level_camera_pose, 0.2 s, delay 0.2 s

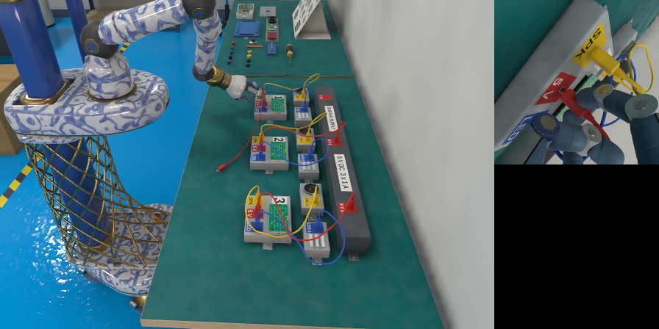R 43 726 1367, 83 53 17, 51 -85 16, 20, tips 0 29 101, 11 2 142, -14 3 143. Base. Camera 780, -1 61 80, 100 2 0
R511681592583553517551415516020t500500500i500500500m500500500 B500500500

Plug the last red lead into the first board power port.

R511682592583553517551415516038t500500501i512508502m491508502
